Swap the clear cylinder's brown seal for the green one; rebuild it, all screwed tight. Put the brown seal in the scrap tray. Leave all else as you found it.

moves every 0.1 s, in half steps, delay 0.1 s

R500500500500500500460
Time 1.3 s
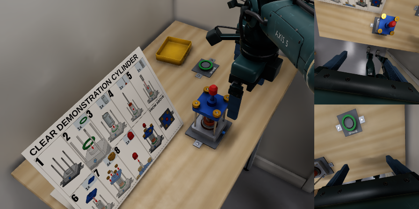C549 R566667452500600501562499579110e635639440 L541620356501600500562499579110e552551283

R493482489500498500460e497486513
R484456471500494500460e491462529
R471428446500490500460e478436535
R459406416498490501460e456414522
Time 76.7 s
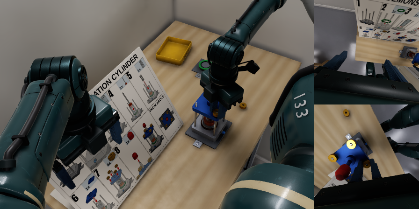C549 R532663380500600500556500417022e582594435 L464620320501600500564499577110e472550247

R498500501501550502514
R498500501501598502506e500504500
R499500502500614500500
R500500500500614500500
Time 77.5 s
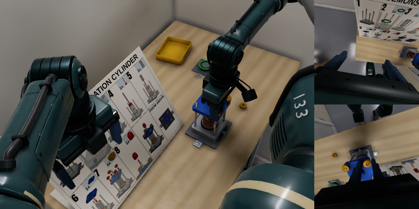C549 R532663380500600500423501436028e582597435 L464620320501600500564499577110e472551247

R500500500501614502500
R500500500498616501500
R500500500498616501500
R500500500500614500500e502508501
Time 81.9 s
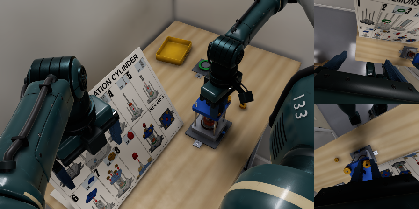C549 R533662379500600500436500423022e582597435 L464620320501600500564499577110e472551247

R499500502502384499500
R499500502502384499500
R499500502500386500500
R499498502500394500500e498486499
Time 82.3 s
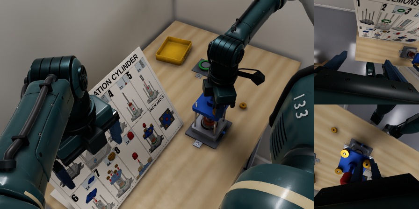C549 R532662380500600500519500402022e582595435 L464620320501600500564499577110e472551247

R498498501501434502500
R498500501501476502500
hold
hold
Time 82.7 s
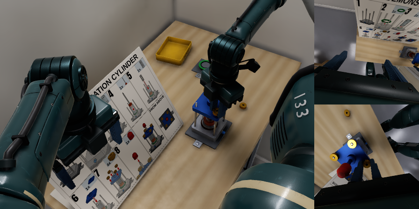C549 R532662380500600500556500417022e582593435 L464620320501600500564499577110e472550247

R500480500500548500500
R502464501500596500500
R521474511500610500500
R544492526500610500500e554496515
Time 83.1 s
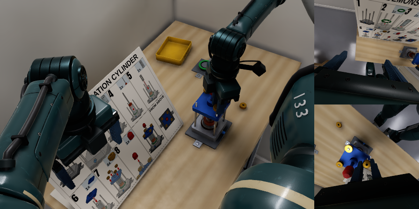C549 R534657381500600500503500400022e585592436 L463620320501600500564499577110e472550247

R569500550500610500500e596496518
R583500573500610500500e632500515
R573504597500612500500e644504504
R552514610499612498500e624504492
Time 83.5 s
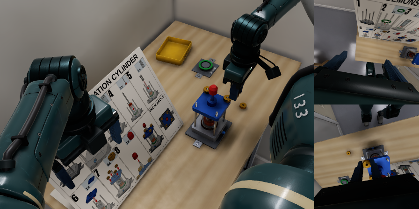C549 R548656393499600500434500425022e603592439 L464620320501600500564499577110e472551247

R525550609498610499500
R505588598500610500500
R497606567502610499500
R495608535500610500500
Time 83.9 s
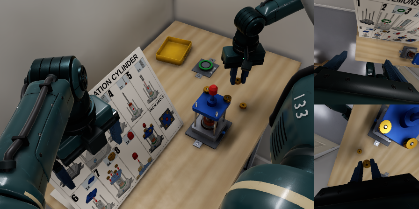C549 R553673417501600500401501511022e622598437 L464620320501600500564499577110e472551247

R495604512501610502500e477538500
R496594501501610502500
R498570499500610500500
R498544499500602500500
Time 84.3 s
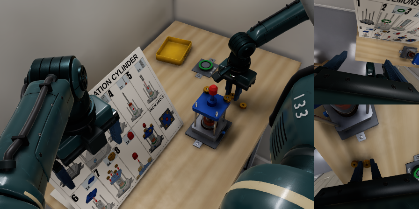C549 R553693418501600500442501582022e618606436 L464620320501600500564499577110e472551247

R498522499500564500500
hold
hold
hold
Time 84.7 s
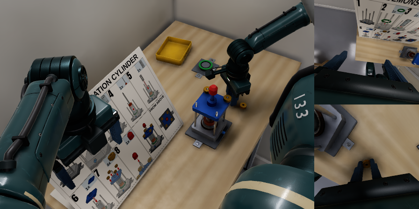C549 R552696418501600500468500595022e618608436 L464620320501600500564499577110e472551247

R500500500500500500515
R500496500500502500505
R500472500500514500500
R499444498500528500500
R498418494500536500500
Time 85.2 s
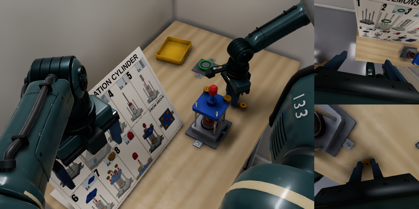C549 R552693418501600500472500596027e618608436 L464620320501600500564499577110e472551247

R495402487500536500500e509464504
R481394459500536500500e487468507
R466392432500536500500e457472511
R451394409498536501500
